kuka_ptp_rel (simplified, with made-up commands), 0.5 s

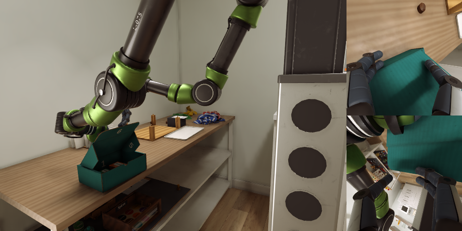R joints -12 19 86 72 -91 133, 502 59 248, -38 50 -78, -23 -86 -45, 49, tips 0 -34 146, 12 32 147, -12 33 147. L joints -5 29 46 69 -88 50, 629 -1 97, 18 -55 -81, -44 -79 43, 90, tips 0 54 145, 12 -53 147, -12 -53 147. Torso joints 701. Base. Camera -124 592 407, 55 -82 -18, -83 -55 -3

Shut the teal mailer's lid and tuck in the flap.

R: PTP_REL {A1 -1.88, A2 -9.22, A3 8.83, A4 -2.82, A5 4.90, A6 -9.93}
R: GRIP(50.5)
R: SET_index({index_x 0.0, index_y 2.3, index_z -0.1})
L: PTP_REL {A1 -1.15, A2 1.41, A3 -1.07, A4 -4.80, A5 -2.21, A6 -1.68}
L: GRIP(89.1)
